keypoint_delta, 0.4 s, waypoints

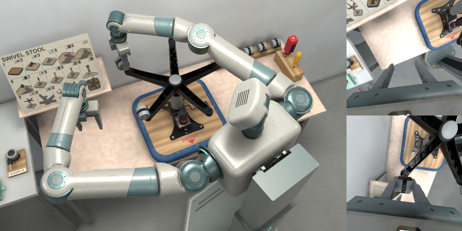R -277 1358 1048, -4 100 -2, 38 0 -92, 48. L -400 1377 736, 0 100 0, 100 0 7, 74. Base. Camera 1784, -3 87 49, 100 4 0

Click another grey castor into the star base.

R500528501504500489498500508 L499500499501500502501501501 B500500500
